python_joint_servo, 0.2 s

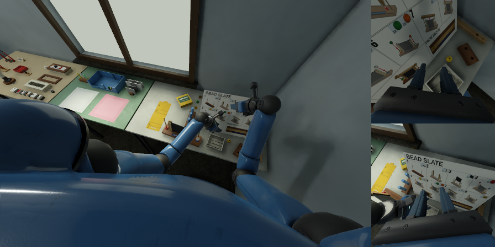R joints -3 18 121 16 -103 162, 582 -125 328, 54 31 -79, 50 -87 0, 33. L joints -25 11 90 21 -69 145, 539 -79 124, 33 -53 -78, -85 -53 0, 37. Torso joints 739. Base. Camera 94 19 868, 48 14 -87, 29 -96 0
right.servo_j([-0.058, 0.310, 2.113, 0.286, -1.800, 2.834])
right.gripper.move(0.033)
left.servo_j([-0.431, 0.191, 1.575, 0.374, -1.204, 2.525])
left.gripper.move(0.037)
torso.move(0.739)
base.move(0.000, 0.000, 0.000)

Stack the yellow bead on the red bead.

right.servo_j([-0.057, 0.310, 2.113, 0.287, -1.800, 2.834])
left.servo_j([-0.504, 0.254, 1.385, 0.425, -1.096, 2.430])
